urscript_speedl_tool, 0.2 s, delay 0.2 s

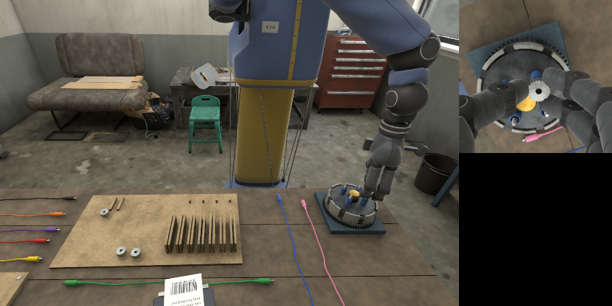R 398 454 490, 3 100 -4, -37 -2 -93, 11, tips 0 -18 176, 15 16 178, -15 16 177. Base. Camera 579, 1 57 82, 100 -1 0

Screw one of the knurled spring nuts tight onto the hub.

speedl(in_tool([0.000, -0.001, 0.012, 0.00, 0.00, 0.00]), a=5)
rq_move(255)
set_thumb([0.000, 0.000, 0.000])
set_index([0.000, 0.000, 0.000])
set_middle([0.000, 0.006, 0.002])
set_base([0.000, 0.000, 0.00])
